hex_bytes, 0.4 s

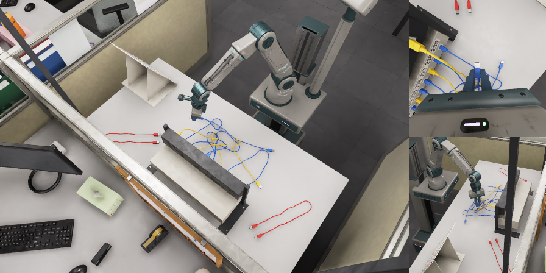R -102 1251 801, -20 98 1, 6 1 100, 13. Base. Camera 1431, -3 88 48, 100 4 0

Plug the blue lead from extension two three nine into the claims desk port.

6AE62C73E8B8819494FFF800800800
